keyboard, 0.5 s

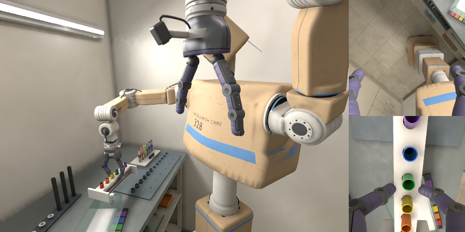R -293 490 773, 0 100 0, 95 0 -32, 33, tips 0 -24 145, 0 25 146. L 48 77 302, 0 100 0, -50 0 87, 126, tips 0 75 146, 0 -74 147. Base. Camera 646, 0 25 97, 100 1 0

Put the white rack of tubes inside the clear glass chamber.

R> x15 L> d1 B 7 -7 14.7
